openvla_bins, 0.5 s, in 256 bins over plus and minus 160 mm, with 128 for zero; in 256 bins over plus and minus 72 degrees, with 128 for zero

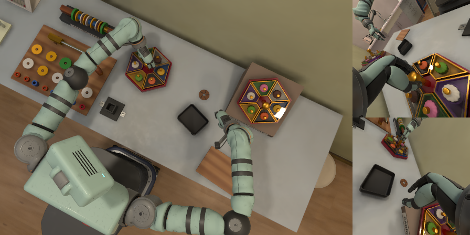R 177 13 1143, -3 16 99, -31 -94 14, 10, tips 12 23 104, 13 56 105, 5 36 62. L -131 -245 1229, -2 16 99, -65 -75 11, 25, tips 16 -20 104, 18 -57 105, 4 -57 105. Base. Camera 1279, 2 -16 -99

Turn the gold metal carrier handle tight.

128 128 128 128 128 128 34 128 128 128 128 128 128 128 128 128 128 128 128 128 128 128 87 131 142 131 128 119 130 128 124 129 128 128 128
